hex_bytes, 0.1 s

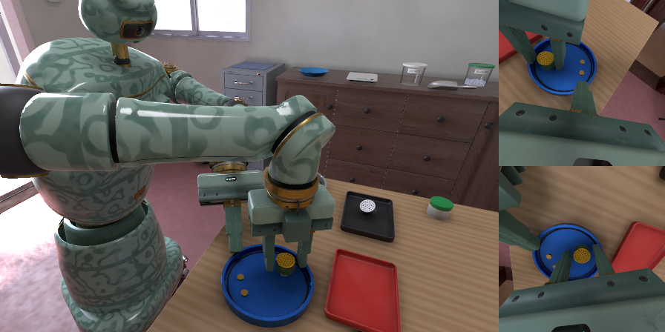R 58 340 314, 1 100 -1, 99 -1 13, 41. L -21 342 345, 10 67 -74, -99 0 -14, 0. Camera 373, 0 49 87, 100 -1 0

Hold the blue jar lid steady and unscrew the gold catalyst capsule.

7FF7FF8007F3802849CC9801801801800800800FF5
